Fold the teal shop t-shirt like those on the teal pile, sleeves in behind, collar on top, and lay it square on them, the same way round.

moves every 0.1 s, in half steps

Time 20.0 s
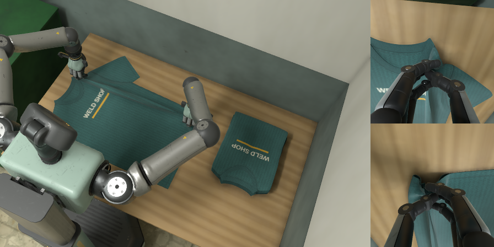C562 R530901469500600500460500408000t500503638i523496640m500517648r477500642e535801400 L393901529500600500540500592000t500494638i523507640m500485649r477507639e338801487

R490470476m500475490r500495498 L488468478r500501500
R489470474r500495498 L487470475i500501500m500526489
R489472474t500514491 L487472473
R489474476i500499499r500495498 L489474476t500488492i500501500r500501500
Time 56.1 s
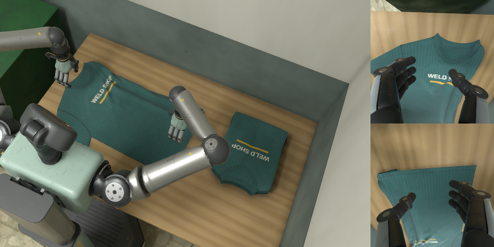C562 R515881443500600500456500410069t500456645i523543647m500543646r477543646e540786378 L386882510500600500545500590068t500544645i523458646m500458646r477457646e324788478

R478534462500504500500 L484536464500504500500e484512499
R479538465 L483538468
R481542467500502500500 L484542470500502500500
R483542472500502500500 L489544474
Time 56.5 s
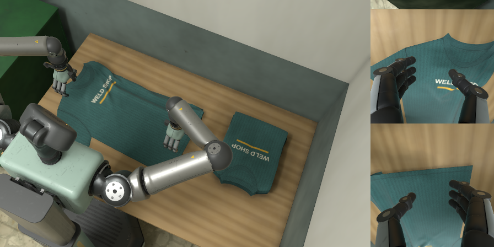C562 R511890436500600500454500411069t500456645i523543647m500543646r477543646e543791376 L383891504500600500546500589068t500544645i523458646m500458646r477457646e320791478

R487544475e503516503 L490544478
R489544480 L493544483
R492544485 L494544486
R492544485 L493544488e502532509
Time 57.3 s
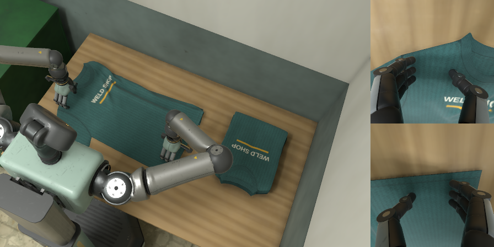C562 R508909431500600500454500411069t500456645i523543647m500543646r477543646e545803377 L381910499500600500546500589068t500544645i523458646m500458646r477457646e319803481

R499524498e503528505 L499524498
Re501514502
hold
Rm500500501
Rr500500501 Lm500499501
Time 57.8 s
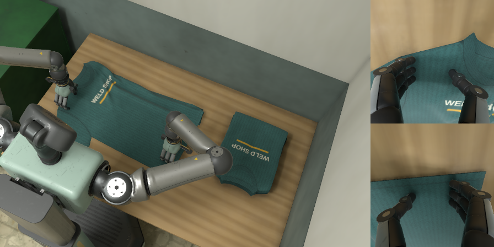C562 R508911431500600500454500411069t500456645i523543646m500542647r477543647e546806378 L381912499500600500546500589069t500544645i523457647m500457647r477457647e319804481

R499502498 Li500499501r500501501
Rt500499500 L499506498
Rt500501500i500499500r500499500 Lt500499500i500501500m500501500
Rt500506500i500497500m500497500r500497500 Lt500494500i500503500m500503500r500503500
Rt500512499i500494500m500494500r500494500 Lt500489500i500505500m500505500r500506500
Rt500514498i500492499m500493499r500493499 Lt500487499i500507500m500507500r500507500
Rt500513498i500492499m500491499r500491499 Lt500487498i500508499m500508499r500508499
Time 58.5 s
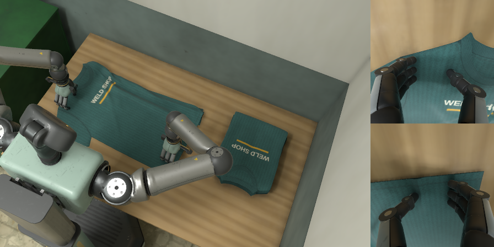C562 R508911431500600500454500411057t500464644i523538646m500539646r477539646e546806377 L381912499500600500547500589059t500537645i523461647m500461646r477460647e319804481

Ri500493500m500492500r500492500 Li500508499m500508499r500508499
Rt500504500m500495500r500495500 Li500507500m500507500r500507500
Rt500498501i500499501m500499501r500499501 Lt500497500
Rt500493502i500502501m500503501r500502501 Lt500499501
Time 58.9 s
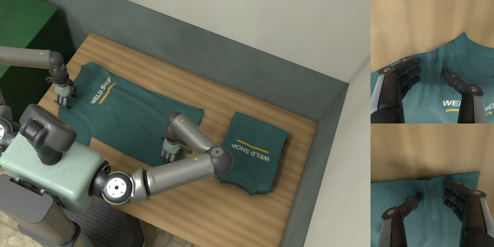C562 R508911431500600500454500411044t500471644i523533646m500533646r477533646e546806377 L381912499500600499546501589044t500529643i523468646m500468646r477467646e319804481

Rt500492501i500503500r500503500 Lt500500501
Ri500504500m500504500r500503500 Lt500501501r500503500
Rt500495500
Rt500496500i500503500m500504500r500503500
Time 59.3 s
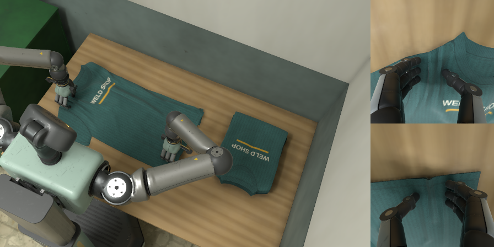C562 R508911431500600500453500411053t500464645i523535646m500535646r477535646e546806378 L381912499500600500546501589042t500529644i523469646m500469646r477468646e319804481

Rr500502501 Lt500502501r500501501
Rt500501500i500500501m500500501r500500501
Rt500506499i500497500m500497500r500497500 Lt500504501i500499501m500499501r500500501
Rt500512499i500494500m500494500r500495500 Lt500505501i500498501m500498501r500499501
Rt500514498i500493499m500493499r500493499 Lt500506500i500497500m500497500r500498500
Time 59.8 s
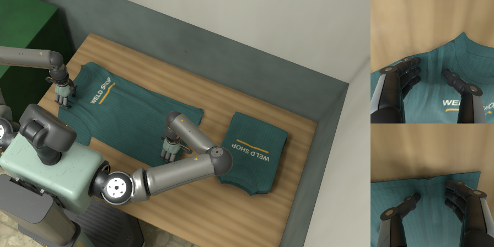C562 R508911431500600500453500411049t500467644i523534646m500534646r477534646e546806377 L381912499500600500546500589044t500531644i523469647m500469646r477468647e319804481

Ri500493499m500493499r500493499 Lt500505500m500497500
Rt500505500m500495500 Lt500505500i500497500
Rt500501500r500497500 Lt500499500i500501500m500500501r500501500
Rt500497501i500500501m500500501r500500501 Lt500494500i500503500m500503500r500503500
Rt500493501i500503501m500503501r500502501 Lt500489499i500505500m500505500r500505500
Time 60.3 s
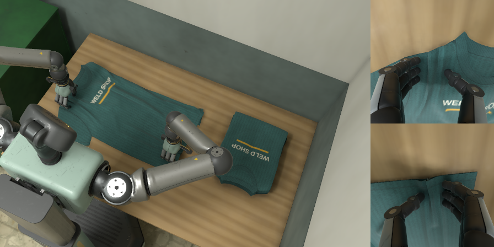C562 R508911431500600500453500411035t500475643i523528646m500528646r477528646e546806377 L381912499500600500546500589047t500533644i523468646m500468646r477467646e319804481

Rt500492502m500504501r500503501 Lt500487497i500507499m500506499r500507499
Rt500494501i500504501r500503501 L499506498t500491498
Rm500504501r500503501 Lt500496500i500504500m500504500r500504500
Rt500501500i500500501m500501501r500500501 Lt500500501i500501501m500502501
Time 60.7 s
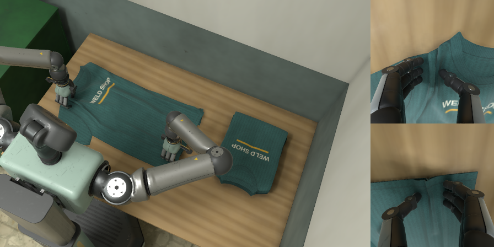C562 R508911431500600500453500411044t500468645i523530647m500530646r477530646e546806377 L381912499500600500546500589032t500523643i523474645m500474645r477473645e319804481

Rt500503500i500499500m500499500r500499500 Lt500503501i500499501m500500501r500500501
R499504498t500506499i500497500m500497500r500497500 Lt500506502i500497501m500498501r500499501
Rt500509498i500495499m500495499r500496499 Lt500507502m500497501r500498501
Rt500506499m500496500 Lt500507502i500496501
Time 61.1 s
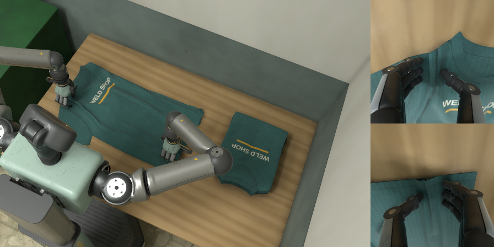C562 R508911431500600500453500411035t500474644i523527646m500527646r477527646e546806378 L381912499500600500546500589036t500527644i523473646m500473646r477472646e319804481

Rt500503500i500497500 Lt500507501m500497501
Rt500502500i500498500m500498500r500497500 Lt500501501i500499501m500499501
Rt500501500
Lt500496500i500502500m500501500r500502500
Rt500499500 Lt500492498i500504499m500504499r500504499
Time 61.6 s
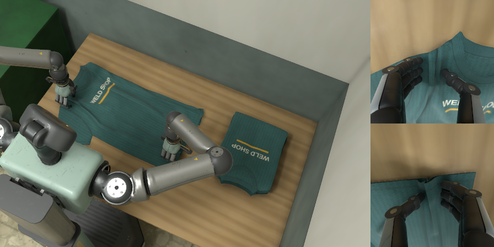C562 R508911431500600500453500411031t500476644i523525646m500525646r477525646e546806378 L381912499500600500546500589037t500527645i523473646m500473646r477472646e319804481

Rt500502500i500498500m500498500r500498500 Lt500488497i500507499m500506499r500506499
Rt500506499i500496500m500496500r500496500 Lt500488497m500506499r500507499
Rt500510497i500494499m500494499r500495499 Lt500490497i500506499m500506499r500506499
Rt500510497i500494499m500494499r500494499 Lt500493498i500505499m500505499r500506499
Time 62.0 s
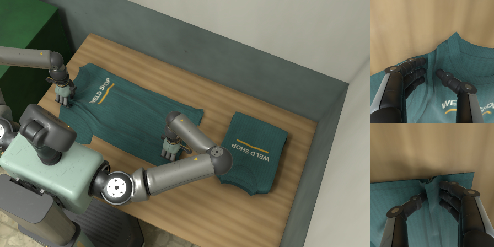C562 R508911431500600500454500411021t500482642i523521645m500521645r477521645e546806378 L381912499500600500546500589018t500516642i523480645m500480645r477479645e319804481

Rt500508498i500494499m500494499r500494499 Lt500494499i500505500m500505500r500505500
Rt500506499 Li500504500m500504500r500504500
Rt500505499i500496500m500496500r500496500 Lt500496499i500503500m500504500r500504500
Rt500504499i500496500m500496500r500496500 Lt500496499i500504500m500504500r500504500
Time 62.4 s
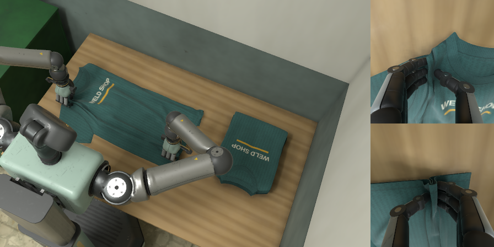C562 R508911431500600500453500411010t500488641i523516645m500516645r477516645e546806378 L381912499500600500546500589011t500512641i523484645m500483645r477483645e319804481

Rt500504499m500496500r500496500 Lt500496499m500504500
Ri500497500 Lt500496499i500503500r500503500
Rt500503500i500497500m500497500r500497500 Lt500496499i500503500m500503500r500503500
Rt500503500i500497500m500497500r500497500 Lt500496499m500503500r500503500
Rt500503500m500497500r500497500 Lt500496499m500503500
Rt500504500i500497500m500496500r500497500 Lt500496499i500503500m500503500r500503500
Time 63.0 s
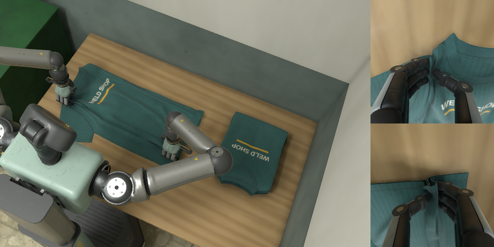C562 R508911431500600500453500411003t500491642i523511645m500512645r477511645e546806378 L381912499500600500546500589005t500509641i523487645m500486645r477487645e319804481

Rt500504499r500497500 Lt500496499m500503500
Rt500505499i500497500m500495499 Lt500495499m500504500
Rt500505498i500497499r500497499 Lr500503500
Rt500506498i500497499m500494499 Lt500495498i500503499m500504499
Rr500497500 Lt500494498m500505499r500503499
Li500503499r500503499
Ri500498500
Rt500506498i500498500m500493498r500497499
hold
Rt500507497i500498499
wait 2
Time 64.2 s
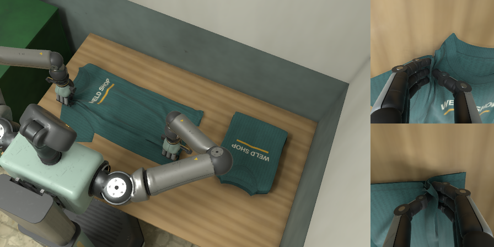C562 R508911431500600500454500411002t500492642i523507644m500512646r477508645e546806378 L381912499500600500546500589004t500509642i523489645m500487645r477488645e319804481

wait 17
R500494500 L500496500
R501486502 L502488501
R503480505 L503482503t500494498i500503500r500503500
R503476505i500499500 L503476503m500506499
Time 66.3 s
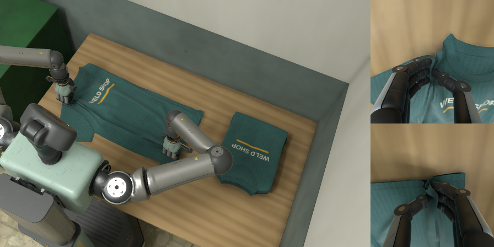C562 R509909432500600500453500411002t500493642i523506644m500512646r477507645e546805377 L382910500500600500546500589002t500507642i523490645m500487646r477489645e319803481

R502474507m500492498 L505472506i500503499m500506498r500503499
R505474510 L506472508t500494498i500503499m500507498r500503499
R508472515t500507497i500499500r500498499 L509474511i500503499r500503499
R508472515 L508474515
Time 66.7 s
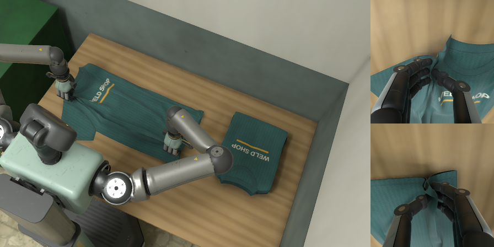C562 R510903434500600500454500411001t500493642i523506644m500512647r477507645e545803377 L383905502500600500546500589002t500506642i523491645m500487646r477491645e320801481

R509476517r500497499 L509474517i500503499
R509478517 L509476517t500494497m500508497
R509478517i500499500 L509478517i500503499
R509482517 L507482517
